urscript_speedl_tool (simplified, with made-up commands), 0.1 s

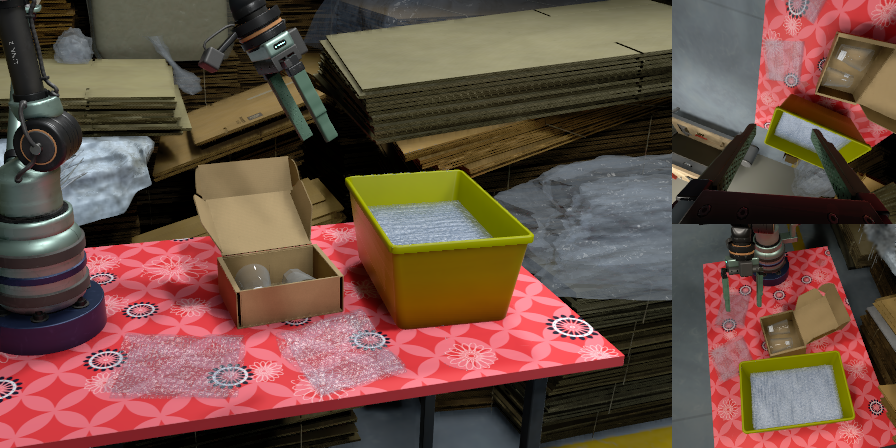R -28 291 1074, 47 88 -2, -39 23 89, 80. Camera 605, 0 37 93, 100 0 0

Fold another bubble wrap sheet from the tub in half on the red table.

speedl(in_tool([-0.047, -0.022, -0.044, 0.35, -0.64, 0.00]), a=5)
rq_move(0)
